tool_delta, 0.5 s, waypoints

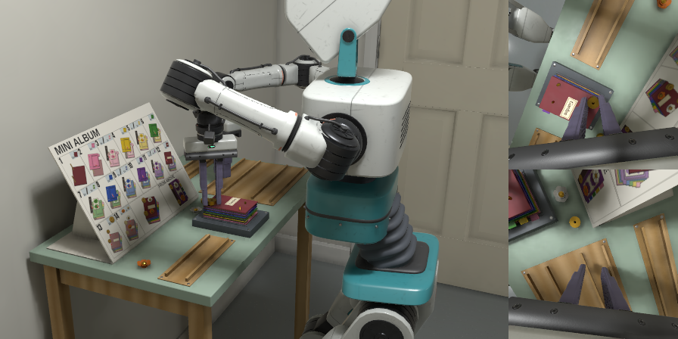R -90 682 1748, 0 100 0, -60 0 80, 33. L -107 669 1514, 0 100 0, -98 1 -20, 23. Base. Camera 728, 0 36 93, 100 0 0

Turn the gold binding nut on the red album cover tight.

R500500500499500501501 L500499500500500622490 B499500500
